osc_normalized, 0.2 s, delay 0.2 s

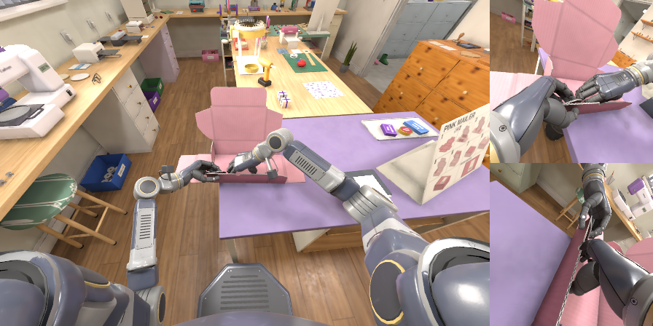R 481 -7 818, 9 0 -100, 2 100 0, 57, tips 15 15 124, 20 86 125, 4 89 125, -12 90 122, -27 91 108. L 463 94 856, -4 -88 -47, -100 4 0, 14, tips 16 -36 122, 20 -63 124, 4 -66 124, -13 -64 122, -28 -66 109. Base. Head -2 51. Camera 105 -1 1376, 62 -2 -78, -3 -100 0

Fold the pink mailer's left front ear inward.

[0.000, 0.000, 0.000, 0.000, 0.000, 0.000, -0.43, 0.000, 0.000, 0.000, 0.000, 0.000, 0.000, 0.000, 0.000, 0.000, 0.000, 0.000, 0.000, 0.000, 0.000, 0.000, 0.008, -0.007, -0.005, 0.000, 0.000, 0.000, 0.72, -0.003, 0.000, -0.003, 0.000, 0.000, 0.000, 0.000, 0.010, -0.005, 0.000, 0.009, 0.000, 0.000, 0.012, 0.000, 0.000, 0.000, 0.000, 0.000, 0.000]
